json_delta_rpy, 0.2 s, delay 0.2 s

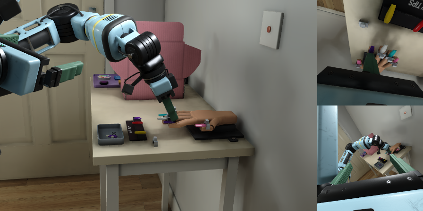R 386 -96 298, 37 93 -7, 88 -37 -28, 110. L 656 229 70, 43 3 -90, -8 100 -1, 0. Camera 506 -648 399, 12 94 -32, 99 -11 4

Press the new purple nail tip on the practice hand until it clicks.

{"right": {"position": {"x": 0.0, "y": -0.1, "z": 0.0}}, "left": {"position": {"x": 0.7, "y": 0.1, "z": -4.5}}}
